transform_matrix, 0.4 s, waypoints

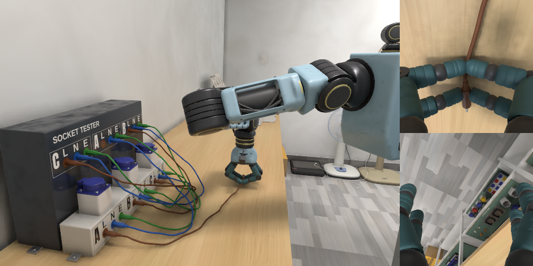R 346 -249 276, 0 0 -100, 0 100 0, 112, tips 19 -66 131, 19 66 131, -19 66 131, -19 -66 131. L 331 303 3, -2 1 -100, 49 87 0, 0, tips 19 6 109, 19 -6 108, -19 -11 107, -19 10 107. Base. Camera -477 690 416, 93 -27 -26, -28 -96 0
right matrix: -1.000 0.000 -0.003 0.346 0.000 1.000 -0.001 -0.249 0.003 -0.001 -1.000 0.276; gripper: 0.112; thumb: 0.019 -0.066 0.131; index: 0.019 0.066 0.131; middle: -0.019 0.066 0.131; ring: -0.019 -0.066 0.131
left matrix: -0.871 0.492 -0.018 0.331 0.491 0.871 0.011 0.303 0.021 0.001 -1.000 0.003; gripper: 0.000; thumb: 0.019 0.006 0.109; index: 0.019 -0.006 0.108; middle: -0.019 -0.011 0.107; ring: -0.019 0.010 0.107
base: 0.000 0.000 0.000

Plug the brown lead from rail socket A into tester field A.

right matrix: -1.000 0.000 -0.003 0.346 0.000 1.000 -0.002 -0.250 0.003 -0.002 -1.000 0.276
left matrix: -0.966 0.257 -0.018 0.323 0.257 0.966 0.007 0.335 0.019 0.002 -1.000 0.094; thumb: 0.019 -0.003 0.102; index: 0.019 0.006 0.098; middle: -0.019 0.000 0.099; ring: -0.019 0.000 0.099
